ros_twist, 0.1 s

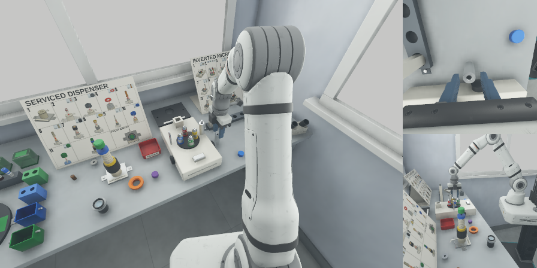R 579 -2 928, -1 0 -100, -94 -35 1, 38. Base. Camera 3 141 1525, 69 -8 -72, -11 -99 0

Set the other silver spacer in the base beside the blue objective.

twist: {linear: {x: 0.000, y: 0.000, z: -0.082}, angular: {x: 0.00, y: 0.00, z: 0.00}}
gripper: {position: 0.038}
cmd_vel: {linear: {x: 0.000, y: 0.000}, angular: {z: 0.00}}
